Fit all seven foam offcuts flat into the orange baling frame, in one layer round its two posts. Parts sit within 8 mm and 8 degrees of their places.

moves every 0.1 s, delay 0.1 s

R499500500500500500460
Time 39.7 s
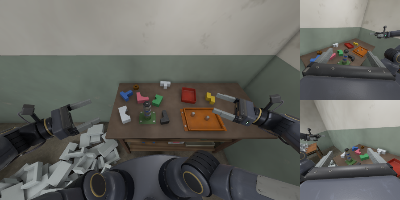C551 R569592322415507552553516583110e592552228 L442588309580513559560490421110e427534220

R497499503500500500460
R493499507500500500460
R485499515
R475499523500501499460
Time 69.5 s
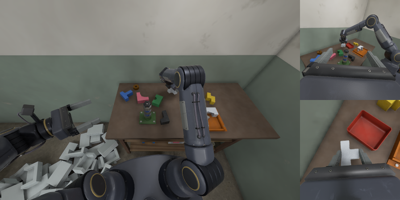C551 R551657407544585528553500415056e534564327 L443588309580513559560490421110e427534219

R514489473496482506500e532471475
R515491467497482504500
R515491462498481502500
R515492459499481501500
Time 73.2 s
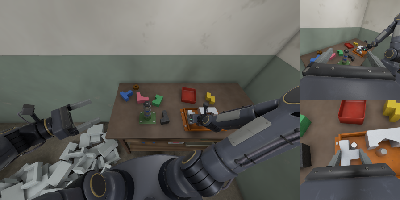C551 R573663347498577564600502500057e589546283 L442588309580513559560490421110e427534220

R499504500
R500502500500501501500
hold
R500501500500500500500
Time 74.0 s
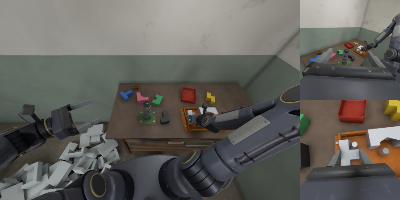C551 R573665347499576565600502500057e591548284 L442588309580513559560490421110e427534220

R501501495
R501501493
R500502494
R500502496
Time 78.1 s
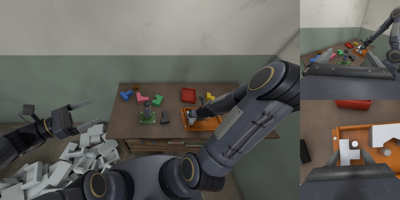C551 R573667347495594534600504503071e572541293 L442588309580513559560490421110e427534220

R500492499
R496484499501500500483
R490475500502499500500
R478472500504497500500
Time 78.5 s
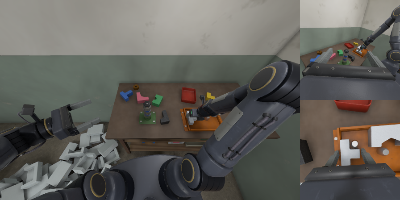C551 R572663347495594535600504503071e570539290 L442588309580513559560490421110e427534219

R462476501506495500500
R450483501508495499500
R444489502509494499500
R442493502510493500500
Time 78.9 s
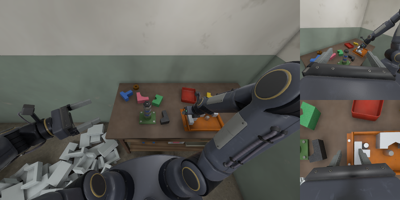C551 R559654347494591542600503509054e563534282 L442588309580513559560490421110e427534220

R442497502510493501500
R448500501509494501500e483501513
R455504501508495501500e485504518
R466506500506496500500e488505519
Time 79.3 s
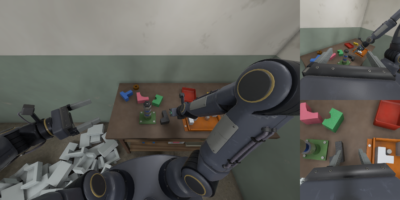C551 R536653348489584553598501518054e554533284 L443588309580513559560490421110e427534220

R479508500e493506517
R490506500502499501500e499505513
R497503500501499501500e501503507
Re501500501
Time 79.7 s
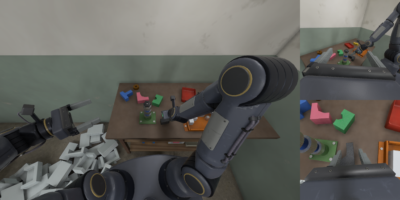C551 R526656348487581557598500522054e550535291 L442588309580513559560490421110e427534219

hold
hold
R500502500
R499507502e502505512
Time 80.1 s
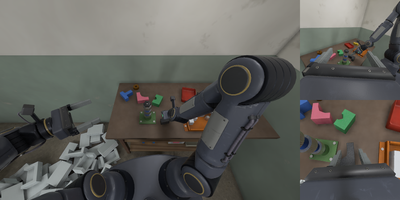C551 R526656349487581557597500522054e550535291 L442588309580513559560490421110e427534220

R498512504e502509520
R498516505e503512525
R499518503e504515527
R500518501e503515525
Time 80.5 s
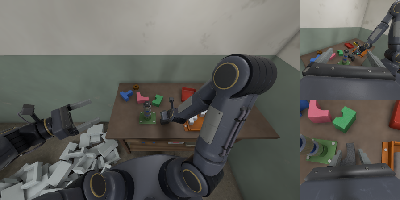C551 R525661350487581557597500522054e551539299 L442588309580513559560490421110e427534220

R501514499e503512519
R500509499e503509513
R501504499500501500500e503504506
hold
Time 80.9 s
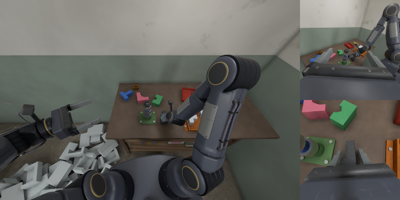C551 R525667350487581557597500522054e552544307 L442588309580513559560490421110e427534219

hold
R500499499500500500471
hold
hold
hold
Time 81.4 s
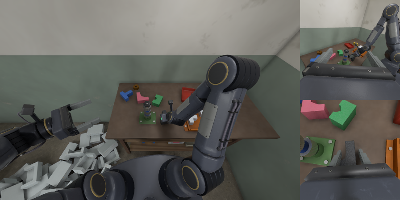C551 R525667350487581557598500522048e552544307 L442588309580513559560490421110e427534220

hold
hold
R500498499
R500493499
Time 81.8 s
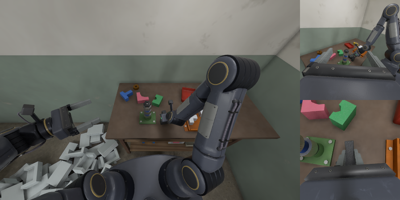C551 R525667350487581557598500522025e552544307 L442588309580513559560490421110e427534220

R502486499
R510474498498500499500
R516466497496501499500
R518470496495501499500
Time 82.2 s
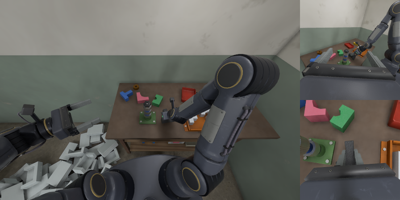C551 R527659350488582556598500521025e553540300 L443588309580513559560490421110e427534219

R518479496495501499500
R518486496495501499500
R518486496495502499500
R522485496495502499500
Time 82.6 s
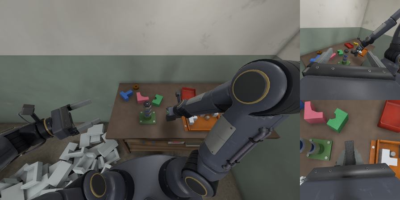C551 R535651349490586550598500520025e552533283 L442588309580513559560490421110e427534220

R529483496495502499500
R536483494494503499500e476497484
R543483493493503498500e481498488
R549482492493504498500
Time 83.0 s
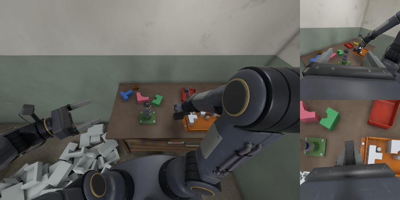C551 R547644347492590543599501517025e542530275 L442588309580513559560490421110e427534220

R554485492495504499500
R556487492497504499500
R555491493498504499500
R554493493500504499500
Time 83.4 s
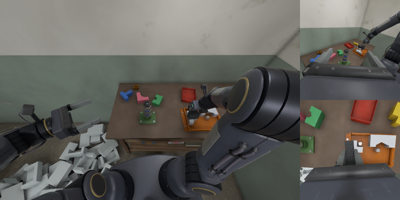C551 R568638344495593537599501512025e543530272 L442588309580513559560490421110e427534220

R554496493503504500500
R555499494505504500500
R554503494507504500500e549506486
R554507495509504500500e559511478
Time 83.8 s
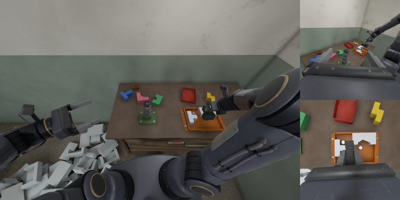C551 R591637342497591542600500507025e555531272 L442588309580513559560490421110e427534220

R550514495510504500500e569520468
R548520496511504500500e571529464
R537527498510503500500
R525531498507502500500
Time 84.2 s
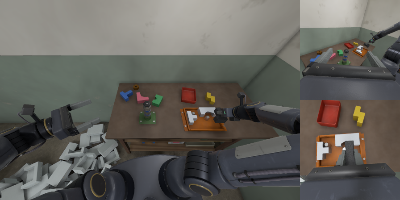C551 R611644340499584555600501502025e582538260 L442588309580513559560490421110e427534220

R512526499504501499500
R504517500
R500508500
hold
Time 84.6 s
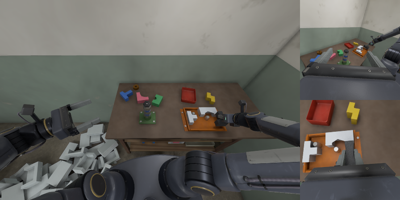C551 R616653340500581559600500501025e597549254 L442588309580513559560490421110e427534220

R499500499
hold
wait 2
R500500501
R501502501500500499500
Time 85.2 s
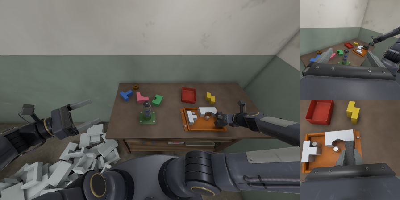C551 R616654340500581559600500500025e598549255 L442588309580513559560490421110e427534220

R501507501
R500511500
R500510500
R499507500
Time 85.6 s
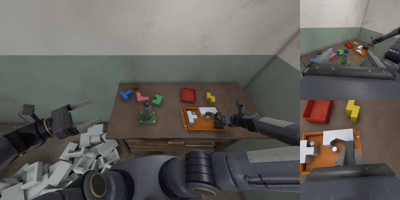C551 R616657340500581559600499500025e600551256 L442588309580513559560490421110e427534220

R499506501
R500506501
R500506501
R499506500
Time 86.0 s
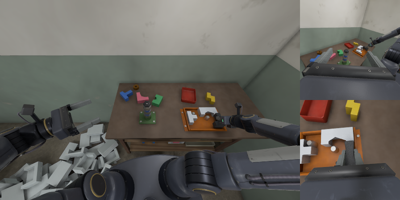C551 R616660341501581559600499501025e602553257 L442588309580513559560490421110e427534220

R500508499
R500509499
R499508500
R499506499
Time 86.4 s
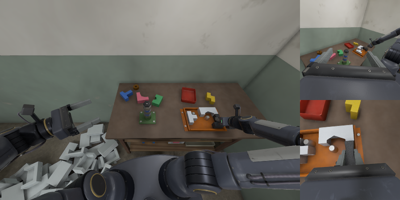C551 R616664341500581559600499500025e605556257 L442588309580513559560490421110e427534220

R501503498
R503501497
hold
hold
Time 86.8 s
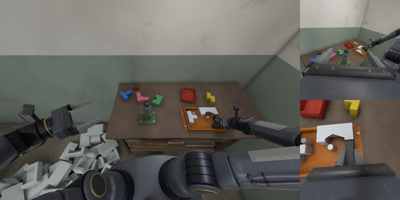C551 R617665340501581559600499500025e606557257 L442588309580513559560490421110e427534220

hold
R500499499500500500514
hold
hold
hold
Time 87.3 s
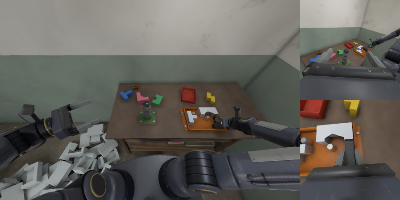C551 R617665340500581559600499501036e606557257 L442588309580513559560490421110e427534220

R499500500
hold
R499496500
R500490499
R499480499500500500540
